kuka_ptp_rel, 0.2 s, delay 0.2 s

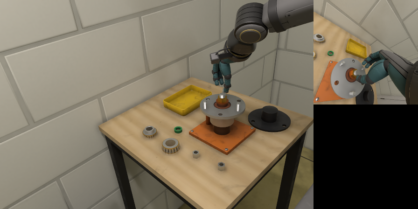R joints -8 -8 7 119 -34 47 64, 447 40 169, 0 0 -100, 87 -50 0, 34, tips 13 16 105, 20 62 105, 5 63 105. Torso joints 450. Base. Camera 67 562 504, 69 -52 -51, -65 -75 -12

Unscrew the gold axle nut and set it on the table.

PTP_REL {A1 0.30, A2 1.43, A3 0.33, A4 1.87, A5 -2.39, A6 -2.54, A7 3.10}
GRIP(30.7)
SET_thumb({thumb_x 0.1, thumb_y 3.4, thumb_z 0.1})
SET_index({index_x 0.0, index_y -2.3, index_z 0.0})
SET_middle({middle_x 0.0, middle_y -3.2, middle_z 0.1})
